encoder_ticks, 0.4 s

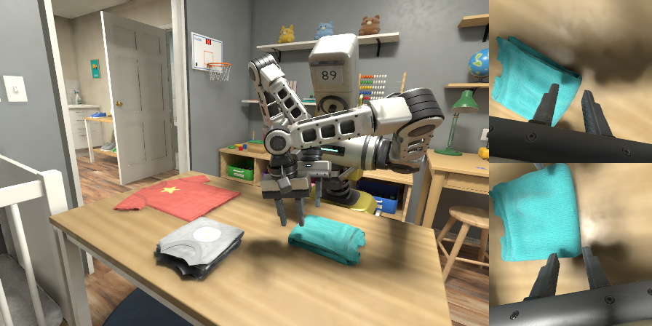R joints 153 3 -123 127 -57 35 89, 298 29 848, 25 18 -95, 16 -98 -14, 34. L joints 120 7 -119 79 -51 88 76, 431 39 848, -17 17 -97, 27 -94 -21, 34. Torso joints 220. Base. Camera 948 275 1143, -77 -58 -26, -61 80 2
3787,2085,654,3489,1400,2445,3056,34,3419,2122,696,2952,1469,3048,2917,34,220,0,0,2048

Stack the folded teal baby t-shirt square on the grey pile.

3783,2029,579,3507,1347,2322,3156,31,3379,2123,686,2967,1460,3014,2923,34,220,0,0,2048
